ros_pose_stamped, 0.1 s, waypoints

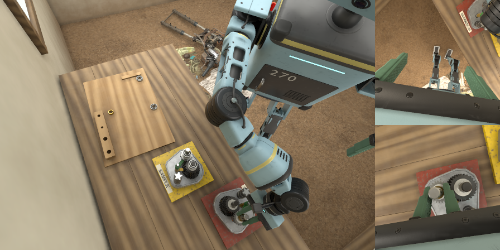R 592 -26 889, 37 -33 -87, -67 -75 0, 23. L 395 177 1181, 0 0 -100, 0 -100 0, 110. Base. Camera 724 -252 1624, -47 -9 -88, -34 93 9
right_pose: {position: {x: 0.5919, y: -0.0257, z: 0.8887}, orientation: {x: 0.903, y: -0.344, z: 0.240, w: 0.093}}
right_gripper: {position: 0.0228}
left_pose: {position: {x: 0.3945, y: 0.1773, z: 1.1811}, orientation: {x: -1.000, y: -0.001, z: 0.001, w: 0.000}}
left_gripper: {position: 0.1100}
base: {forward: 0.0000, left: 0.0000, turn_left: 0.000}

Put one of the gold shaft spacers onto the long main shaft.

right_pose: {position: {x: 0.5924, y: -0.0254, z: 0.8841}, orientation: {x: 0.903, y: -0.344, z: 0.240, w: 0.092}}
right_gripper: {position: 0.0000}
left_pose: {position: {x: 0.3943, y: 0.1770, z: 1.1818}, orientation: {x: -1.000, y: -0.001, z: 0.000, w: 0.000}}
base: {forward: 0.0002, left: 0.0000, turn_left: 0.000}
